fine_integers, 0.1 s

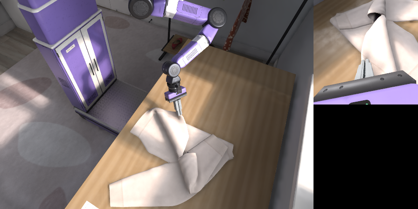R 658 -213 62, 39 -29 -87, -51 -86 5, 3. Camera 842 -808 1016, -28 50 -82, 88 48 0
65848,-21262,6165,27779,-7480,6994,265

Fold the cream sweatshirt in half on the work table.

64622,-22940,10441,28170,-7956,6786,0
